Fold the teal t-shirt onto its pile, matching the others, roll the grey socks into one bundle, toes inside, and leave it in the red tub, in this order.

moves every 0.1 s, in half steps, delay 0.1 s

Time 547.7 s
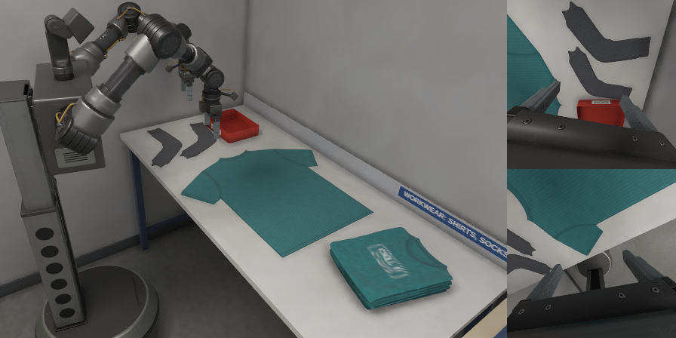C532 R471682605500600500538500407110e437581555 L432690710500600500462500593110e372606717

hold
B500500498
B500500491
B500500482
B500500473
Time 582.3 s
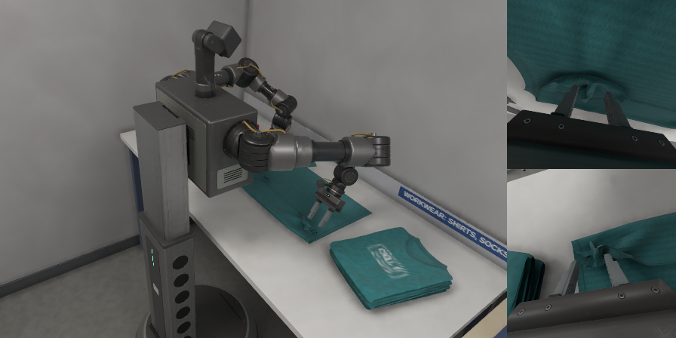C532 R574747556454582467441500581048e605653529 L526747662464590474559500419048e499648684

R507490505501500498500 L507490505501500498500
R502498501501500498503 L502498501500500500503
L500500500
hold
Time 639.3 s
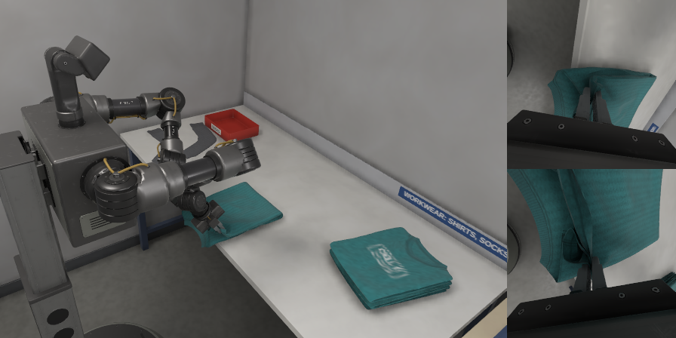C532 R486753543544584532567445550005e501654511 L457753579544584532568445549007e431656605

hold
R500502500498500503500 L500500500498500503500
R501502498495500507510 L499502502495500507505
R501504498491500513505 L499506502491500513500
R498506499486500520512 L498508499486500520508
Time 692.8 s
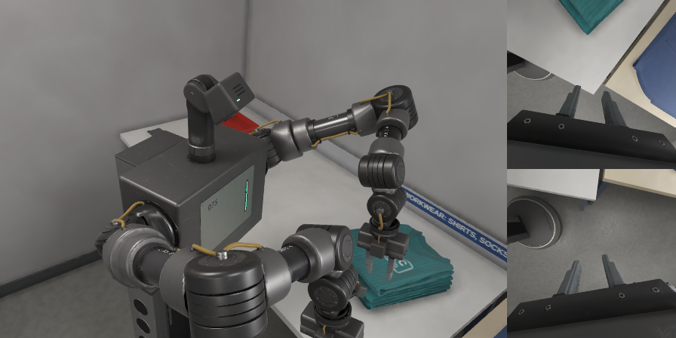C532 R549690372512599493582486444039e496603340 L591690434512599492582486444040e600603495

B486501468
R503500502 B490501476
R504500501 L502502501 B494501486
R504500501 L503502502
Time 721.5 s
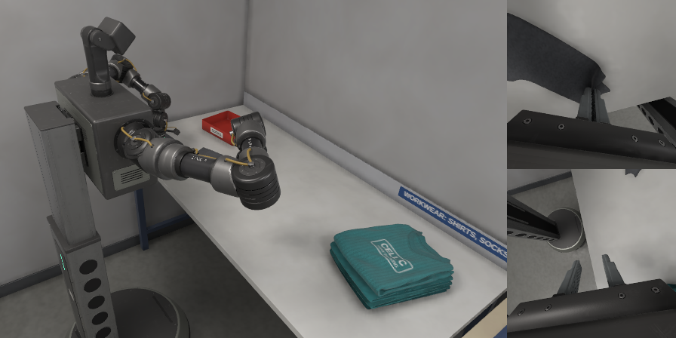C532 R498695527480594527581500559039e511632447 L404757672500600500507500400004e358657698

L498442535e475454504
L496442541
L495442543
L495444545500498500500
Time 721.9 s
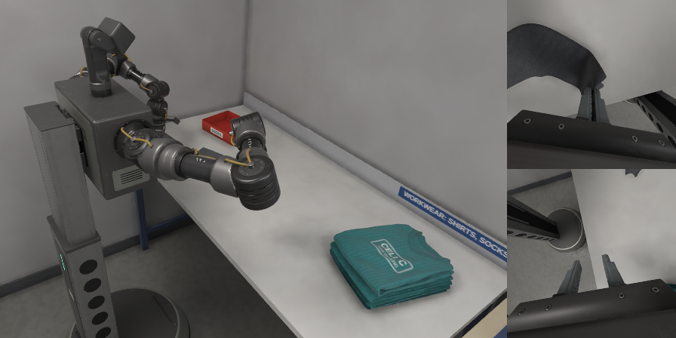C532 R498695527480594527581500559039e511632447 L403746679500600500507500400004e353649698

L495446545
L496446544
L496444544
L500442542499498502500e493456495
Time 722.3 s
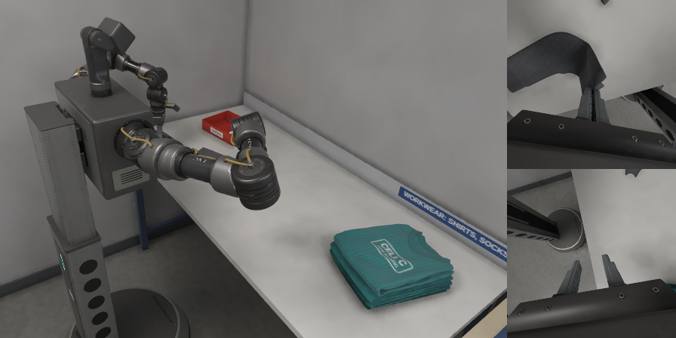C532 R498695527480594527581500559039e511632447 L402734688501600500508500400004e347642698

L502442538e499450494
L506440536502498501500e505446493
L509440533e505454493
L510438531500498500500e506454492
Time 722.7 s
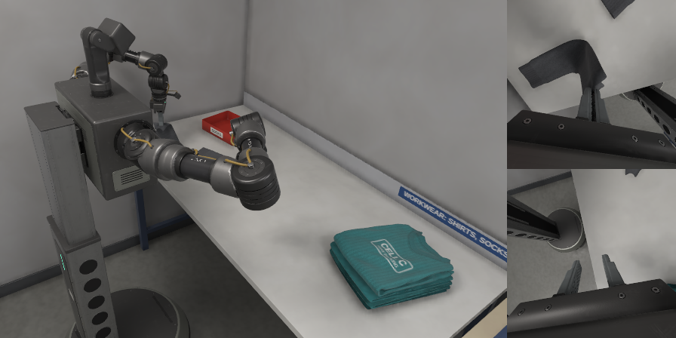C532 R498695527480594527581500559039e511632447 L402722696500600500509500400004e345633697

L510438531500496500500e507452490
L511436532500496500500e510454490
L513436531500496500500e511460491
L514436529500494500500e518454488
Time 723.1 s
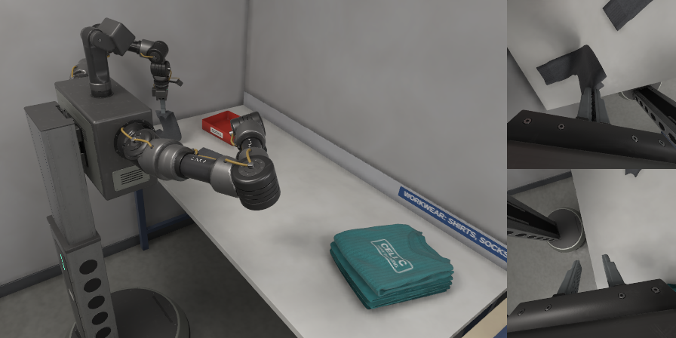C532 R498695527480594527581500559039e511632447 L405709703500600500512500401004e346623695

L517436529502494501500e522450486
L519438525502494501500e526458487
L524440522500494500500e530456485
L528440519500492500500e538452480
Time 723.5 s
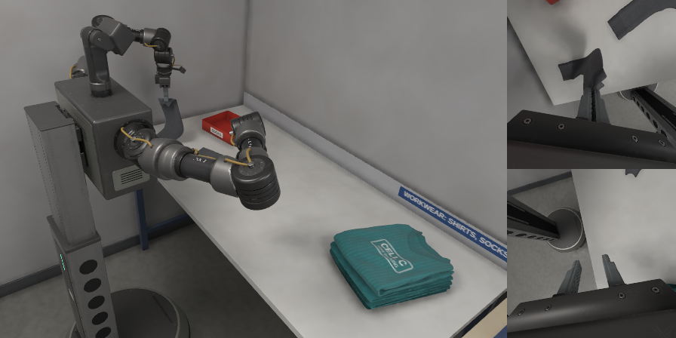C532 R498695527480594527581500559039e511632447 L408695709500600500516500401004e350614692

L532438520500492500500e542454478
L536436515500490500500e545458478
L541436511500488500500e551452472
L545440509502486501500e558456470
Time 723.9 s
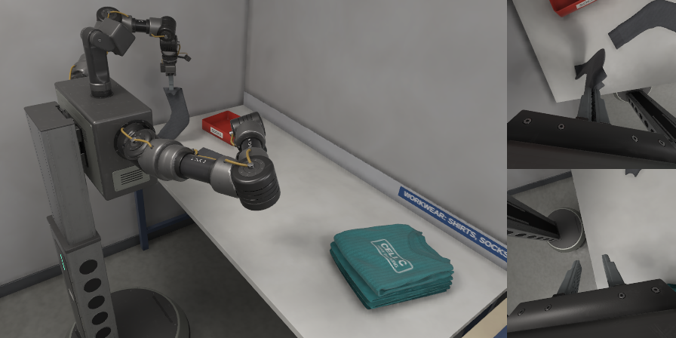C532 R498695527480594527581500559039e511632447 L414683713500600500521500402004e359605688

L546444508502486501500e561466472
L550452506500488500500e563468469
L551462507500488500500e569472468
L554472506500488500500
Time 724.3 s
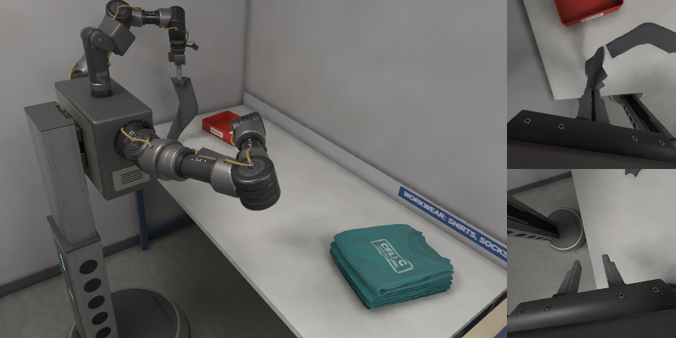C532 R498695527480594527581500559039e511632447 L424671714500600500531500405004e371596682

L558478504500488500500
L564484499500488500500
L568488497500488500500
L565490494502488501500
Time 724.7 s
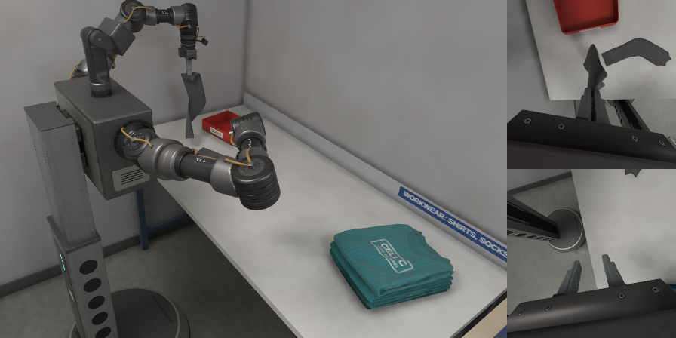C532 R498695527480594527581500559039e511632447 L436666715500600499539500408004e387595676

L559492492503490500500
L543496494501494498500e557522479
L525500496e538522488
L510502500500498500500
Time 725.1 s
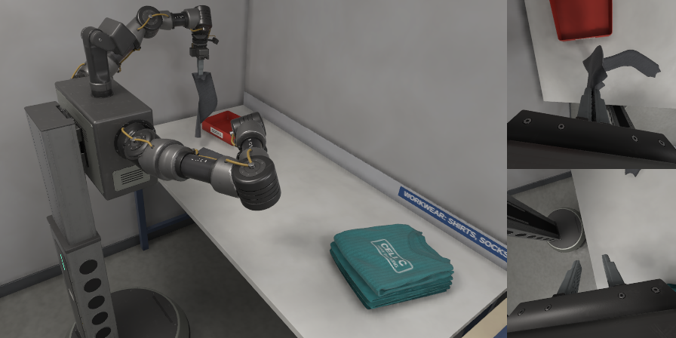C532 R498695527480594527581500559039e511632447 L448664714500600500545500411004e403599669

L502502501500498500500
hold
L498498499
hold
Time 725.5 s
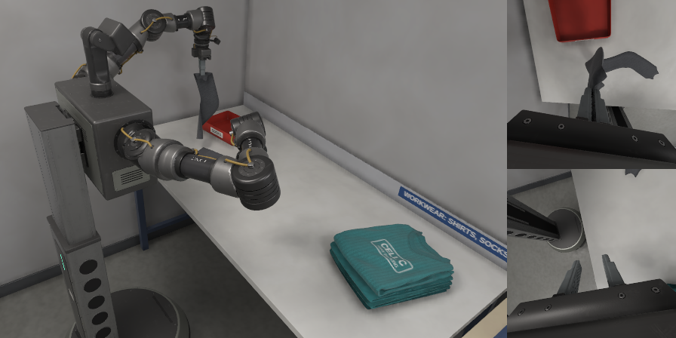C532 R498695527480594527581500559039e511632447 L450664714500600500546500411004e405601668

hold
hold
L499500502
hold
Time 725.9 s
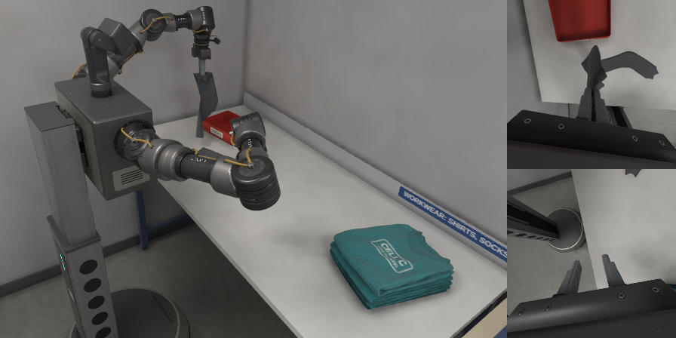C532 R498695527480594527581500559039e511632447 L450664713500600500546500411004e405601668

hold
hold
hold
hold
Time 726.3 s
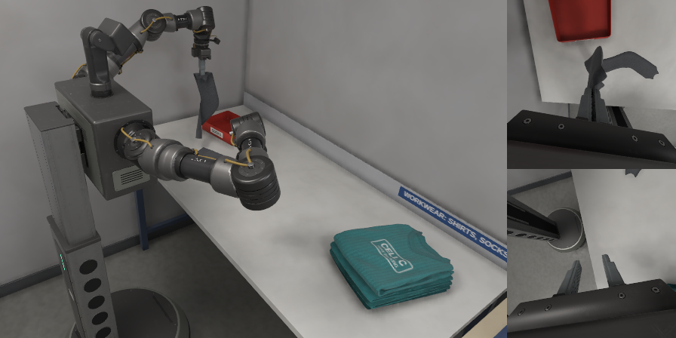C532 R498695527480594527581500559039e511632447 L450664714500600500546500411004e405601668

hold
hold
hold
hold
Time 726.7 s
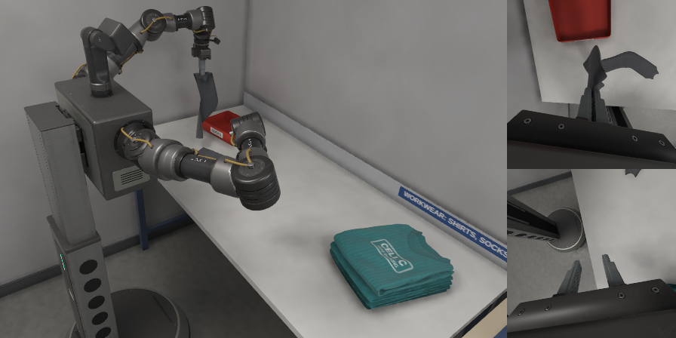C532 R498695527480594527581500559039e511632447 L450664714500600500546500411004e405601668

hold
hold
hold
hold
